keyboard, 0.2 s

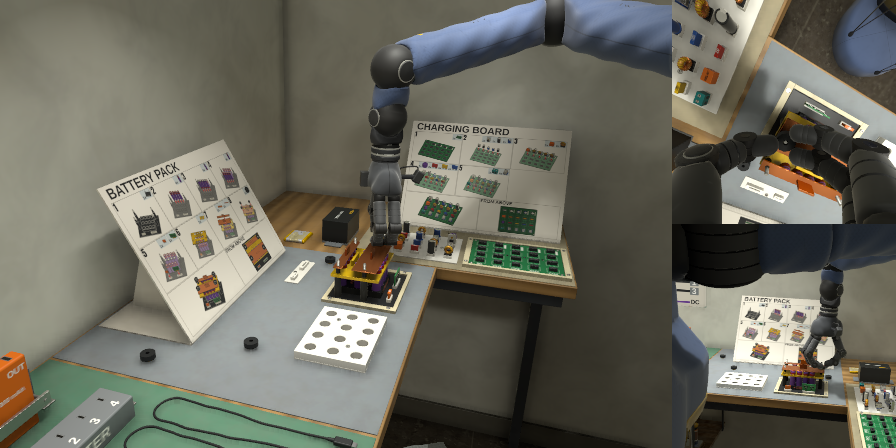R 100 434 1052, -2 100 -3, 12 -3 -99, 12, tips 0 -18 158, 15 15 160, -15 17 161. Base. Camera 1320, 0 35 94, 100 -1 0

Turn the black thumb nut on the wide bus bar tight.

> d1 e20 l1 x12
